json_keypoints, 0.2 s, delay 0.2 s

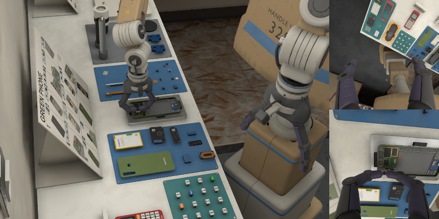R 262 -404 33, -1 0 -100, -88 48 1, 7, tips 0 -12 130, 0 12 131. L 386 136 416, 0 0 -100, 0 -100 0, 126, tips 0 75 146, 0 -74 147. Base. Camera 1002 404 1096, -53 -49 -69, -72 69 6
{"right": {"points": [264.0, -403.8, 152.9, 274.2, -410.2, 32.8, 250.3, -397.1, 33.1], "thumb": [0.0, -11.8, 130.1], "index": [0.0, 12.1, 131.1]}, "left": {"points": [386.3, 136.1, 536.4, 386.1, 63.2, 416.3, 386.2, 209.3, 416.6], "thumb": [0.0, 74.6, 146.0], "index": [0.0, -74.0, 146.6]}, "base": [0.0, 0.0, 0.000]}

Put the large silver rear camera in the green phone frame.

{"right": {"points": [269.1, -400.3, 150.8, 276.9, -405.4, 30.7, 259.4, -395.8, 30.8], "thumb": [0.0, -8.9, 128.7], "index": [0.0, 6.3, 127.5]}, "left": {"points": [386.5, 136.0, 536.3, 386.2, 63.1, 416.2, 386.2, 209.2, 416.4]}, "base": [0.1, 0.1, 0.000]}
